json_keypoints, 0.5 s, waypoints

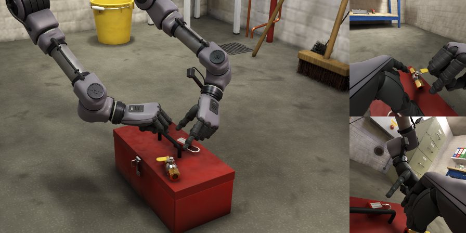R 257 15 243, 37 48 -80, 65 48 59, 0, tips 21 44 81, 20 47 125, 5 43 74, -11 40 66, -27 37 59. L 303 45 229, -39 -48 -79, -82 57 5, 66, tips 15 9 124, 25 -101 126, 5 -43 75, -11 -40 66, -27 -38 59. Base. Camera 978 -804 838, -57 68 -45, 76 65 1
{"right": {"points": [213.3, -42.9, 338.9, 250.9, 9.9, 237.4, 264.0, 19.4, 249.2], "thumb": [21.3, 44.2, 80.6], "index": [20.4, 47.3, 124.6], "middle": [5.0, 43.5, 74.5], "ring": [-11.3, 40.2, 66.2], "little": [-27.0, 37.4, 59.4]}, "left": {"points": [349.2, 102.4, 323.5, 267.6, 69.8, 231.2, 337.8, 20.6, 226.5], "thumb": [15.0, 8.7, 124.1], "index": [25.5, -100.9, 125.7], "middle": [5.0, -43.4, 74.6], "ring": [-11.3, -40.0, 66.3], "little": [-27.0, -37.5, 59.5]}, "base": [0.0, 0.0, 0.000]}

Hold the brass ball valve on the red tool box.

{"right": {"points": [212.7, -41.2, 338.8, 250.2, 11.7, 237.4, 263.3, 21.2, 249.1], "thumb": [21.2, 44.3, 80.6], "index": [20.3, 47.9, 125.0], "middle": [5.0, 43.1, 74.0], "ring": [-11.1, 39.7, 66.4], "little": [-26.9, 37.7, 60.1]}, "left": {"points": [348.7, 104.1, 323.4, 267.0, 71.7, 231.1, 337.1, 22.4, 226.3], "thumb": [15.1, 8.3, 123.6], "index": [25.5, -101.3, 126.4], "middle": [5.0, -44.1, 74.6], "ring": [-11.3, -40.3, 66.5], "little": [-27.0, -37.5, 60.0]}, "base": [23.4, -88.8, 0.072]}
